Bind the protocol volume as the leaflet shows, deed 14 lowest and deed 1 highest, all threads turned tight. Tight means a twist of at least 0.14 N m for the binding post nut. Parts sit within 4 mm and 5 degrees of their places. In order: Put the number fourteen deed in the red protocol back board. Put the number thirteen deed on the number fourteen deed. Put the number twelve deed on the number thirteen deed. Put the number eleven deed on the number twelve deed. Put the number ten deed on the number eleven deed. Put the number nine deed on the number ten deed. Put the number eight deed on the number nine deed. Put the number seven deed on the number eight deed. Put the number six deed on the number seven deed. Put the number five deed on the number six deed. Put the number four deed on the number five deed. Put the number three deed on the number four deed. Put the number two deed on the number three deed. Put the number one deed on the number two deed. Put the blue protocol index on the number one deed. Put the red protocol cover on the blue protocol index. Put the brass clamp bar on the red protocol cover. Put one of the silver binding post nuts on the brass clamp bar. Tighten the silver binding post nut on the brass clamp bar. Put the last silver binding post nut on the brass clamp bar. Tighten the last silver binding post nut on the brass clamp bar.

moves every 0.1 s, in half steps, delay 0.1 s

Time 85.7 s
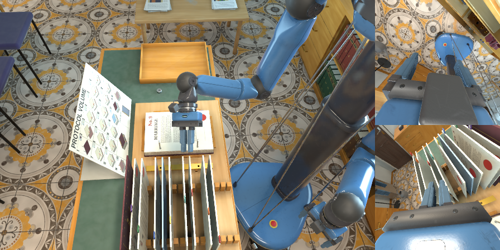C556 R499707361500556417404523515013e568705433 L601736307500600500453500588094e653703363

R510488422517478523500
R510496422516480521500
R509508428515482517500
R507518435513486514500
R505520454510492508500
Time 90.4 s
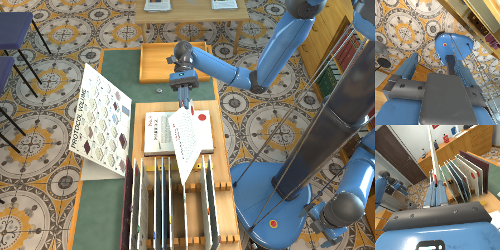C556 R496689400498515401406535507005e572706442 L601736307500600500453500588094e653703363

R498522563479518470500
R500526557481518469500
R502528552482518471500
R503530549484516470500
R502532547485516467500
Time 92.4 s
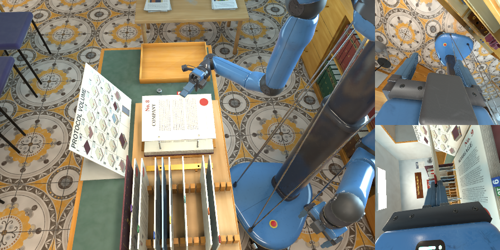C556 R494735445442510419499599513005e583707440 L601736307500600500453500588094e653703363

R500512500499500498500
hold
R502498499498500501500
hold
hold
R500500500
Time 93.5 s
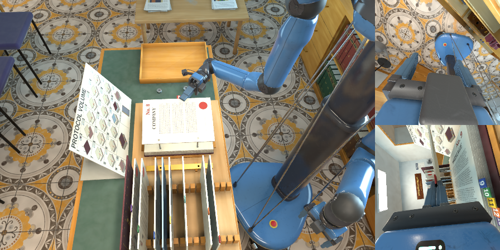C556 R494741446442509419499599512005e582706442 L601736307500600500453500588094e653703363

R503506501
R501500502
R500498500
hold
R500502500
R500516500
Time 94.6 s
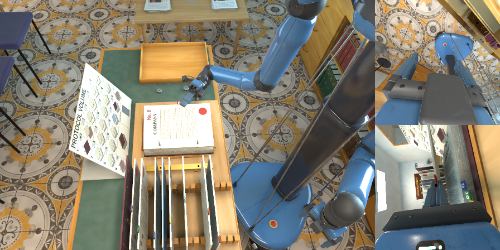C556 R493753446442509419499599511005e577706447 L601736307500600500453500588094e653703363

R502512499
R502502499
hold
hold
hold
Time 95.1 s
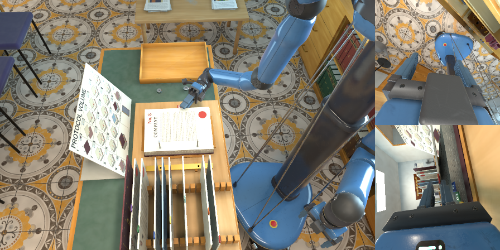C556 R494755446442509419499599512020e576706447 L601736307500600500453500588094e653703363

R499500516
R499500531
R498498543
R497494546
R499476527503496503500
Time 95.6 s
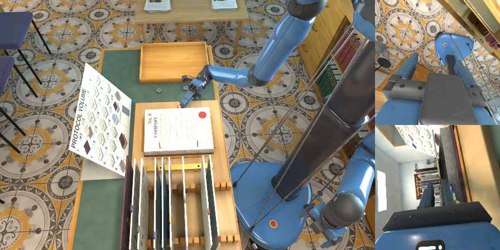C556 R493755454442509419499599511020e572705453 L601736307500600500453500588094e653703363

R501458497508492507493
R502450466513486514500
R503450444516480519500
R503452435517478523500
R503456430517478523500
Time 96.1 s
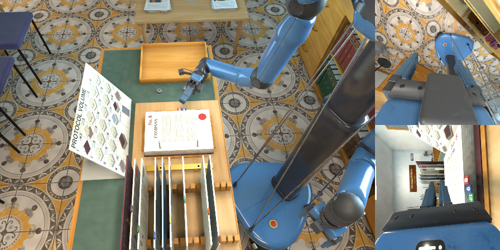C556 R494742444453512413483596523013e577706446 L602736307500600500453500588094e653703363

R504460428517478523500
R505462429515478524500
R503462430515478524500
R504462428517478523500
R503462426517478523500
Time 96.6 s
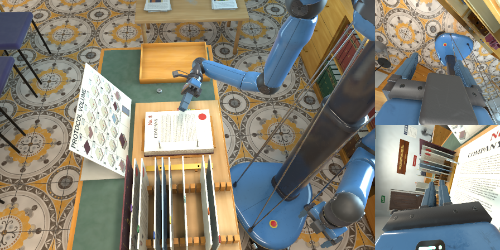C556 R494731424469519407457584532013e582706441 L601736307500600500453500588094e653703363

R503464426517478523500
R503464426517478523500
R504466428517478523500
R501466427515478524500
R501468425515478524500
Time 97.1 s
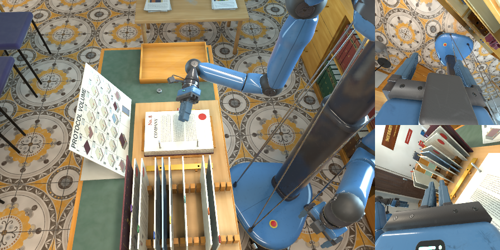C556 R495722403483530406433566533013e583707440 L601736307500600500453500588094e653703363

R502468424517478523500
R502468422517478523500
R502470422515478524500
R501472420515480524500
R500472419518480525500
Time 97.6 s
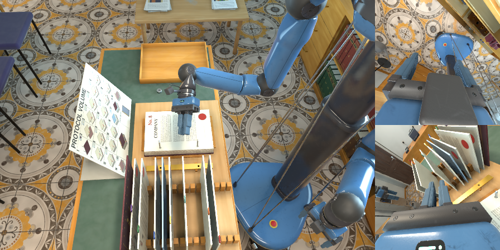C556 R496714381495543410414544526013e577706439 L601736307500600500453500588094e653703363

R501474416518478525500
R500476414517478523500
R501478411517478523500
R499480408517478523500
R500482405517478523500
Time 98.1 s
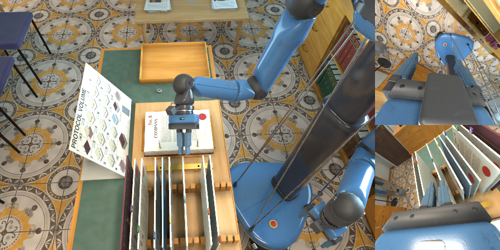C556 R496707357502557418403520512013e565704431 L601736307500600500453500588094e653703363

R499488403517480523500
R500496405516480521500
R503506415516484517500
R500516429515490513500
R500520452510494508500
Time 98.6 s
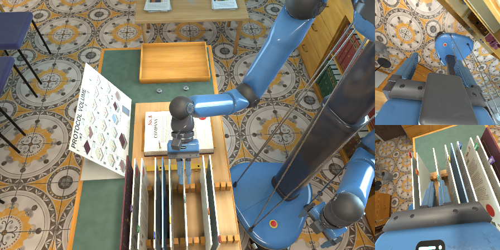C556 R497708333503570429400501497013e554699417 L601736307500600500453500588094e653703363

R500518471506498504500
R501510488503500501500
hold
hold
R498500501
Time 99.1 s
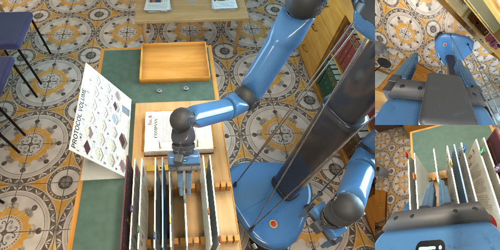C556 R497710329503572431400500495013e554698415 L601736307500600500453500588094e653703363

hold
R500502500
R501518502507500501500
R499536503515500500500
R499540503515500500500
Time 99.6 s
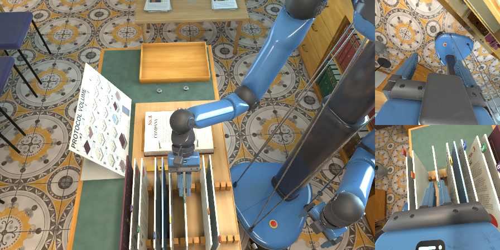C556 R497714329503576435400500496013e553697414 L601736307500600500453500588094e653703363

R501538502509500500500
R500532500505500502500
R500524500503500501500
R501512502
hold
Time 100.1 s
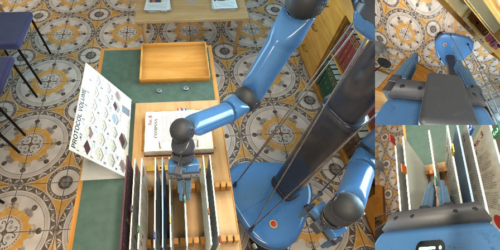C556 R497722329503579439400500495013e554698414 L601736307500600500453500588094e653703363

hold
R500500500500500500487
hold
hold
hold
hold
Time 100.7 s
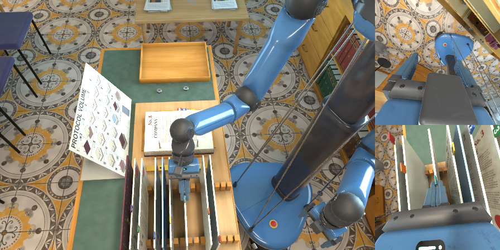C556 R497722329503579439400500495005e554698414 L601736307500600500453500588094e653703363

hold
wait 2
R500488500
R500474500
R500456500498500501500
R500440504496500500500
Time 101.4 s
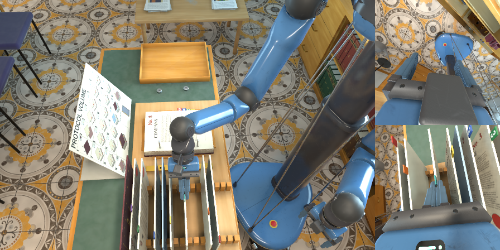C556 R497717329503579439400500495005e553697413 L601736307500600500453500588094e653703363

R500424509493500499500
R499416516488500499500
R494420534480502496500
R487432557473504490500
R480454571470506483500
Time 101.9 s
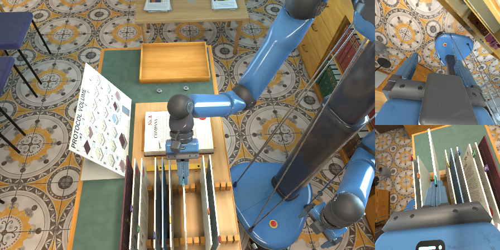C556 R495697337505569428400504497005e550697417 L601736307500600500453500588094e653703363

R476474577471508480500
R474486578473508479500
R474492578472508478500
R475496580472510478500
R475496580475512479500
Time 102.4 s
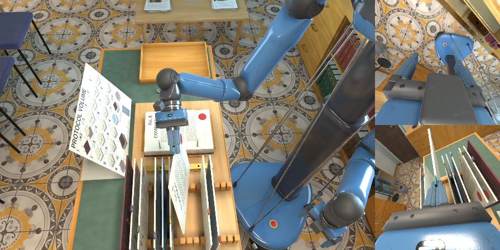C556 R488693359510545411403524501005e552700430 L601736307500600500453500588094e653703363

R478496581475512479500
R478498581474512477500
R480502580476514476500
R481502579478514475500
R484504576479514474500
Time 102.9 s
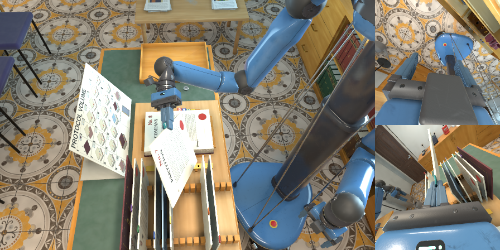C556 R482693381505521402411546505005e556702439 L601736307500600500453500588094e653703363

R486508575479516474500
R491510572481518473500
R494510569483518473500
R497512565483518473500
R501514564485518472500
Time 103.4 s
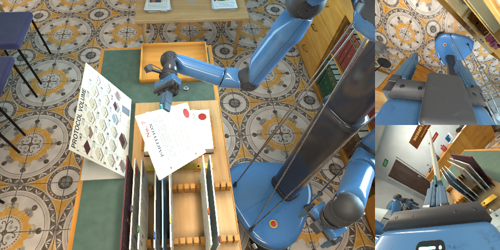C556 R479696401492504400427568508005e562704444 L601736307500600500453500588094e653703363

R506518561485518472500
R508522560487518471500
R509526558487520473500
R511528557489520472500
R513534558491520471500
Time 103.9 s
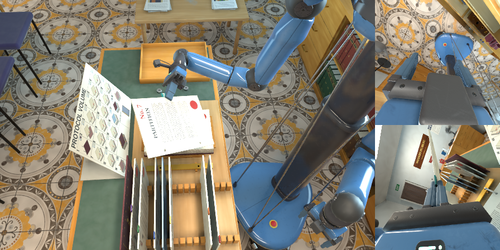C556 R482702418473497404450586511005e571705445 L601736307500600500453500588094e653703363

R513540558491520471500
R514546555491520471500
R514550555493522470500
R514556555494522472500
R514562553496522471500
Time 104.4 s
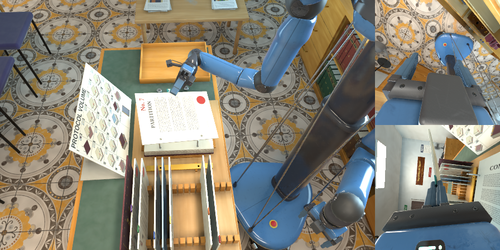C556 R485716434454501411479597513005e579706443 L601736307500600500453500588094e653703363

R512568550496520473500
R511570543496516478500
R508562532498512486500
R505552520498508490500
R502538510499504494500
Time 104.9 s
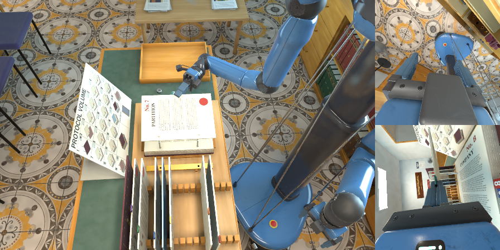C556 R488734445443509419498599512005e580706443 L601736307500600500453500588094e653703363

R502524504
R502512499
hold
hold
hold
R500500500496500502500
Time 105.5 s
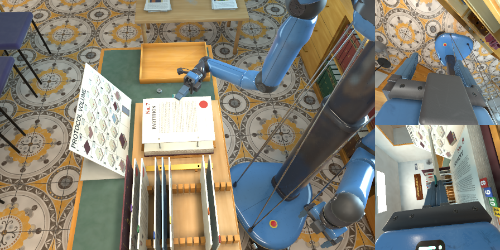C556 R488738445442511419500599513005e580706443 L601736307500600500453500588094e653703363

R499504498
R499508498
R500512500
R500512500
R500510500
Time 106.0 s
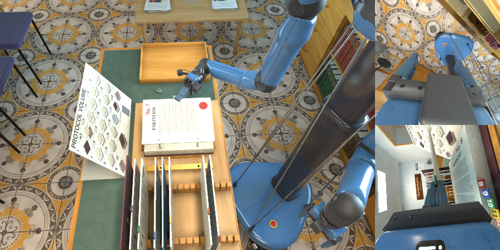C556 R488740445442510419499599512005e579706444 L601736307500600500453500588094e653703363

R500506500
hold
R502498499497500499500
R502498499
hold
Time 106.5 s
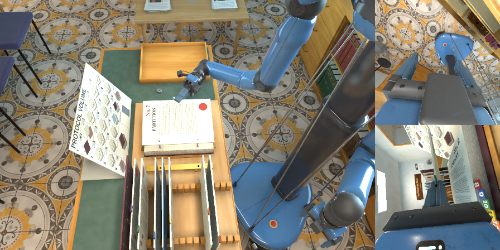C556 R488742445442510419500599512005e578706444 L601736307500600500453500588094e653703363

R501500502
R501502502
R503514501
R502530499
R500544500496500500500
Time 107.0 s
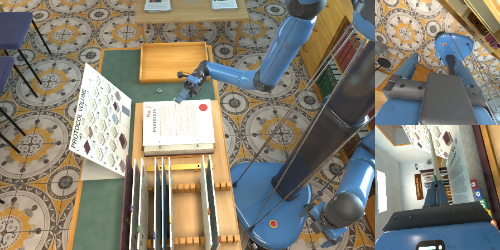C556 R488745445442509419499599512005e577706446 L601736307500600500453500588094e653703363

R500548500496500500500
R501538502
R501526502499500498510
R502512499
hold
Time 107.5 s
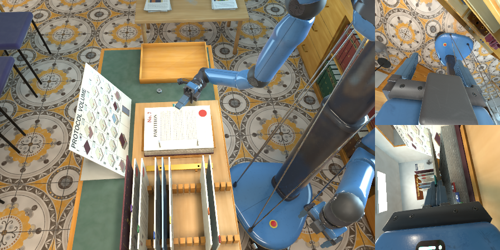C556 R488755445442509419500599511005e573705450 L601736307500600500453500588094e653703363

hold
R500498500
hold
hold
hold
hold
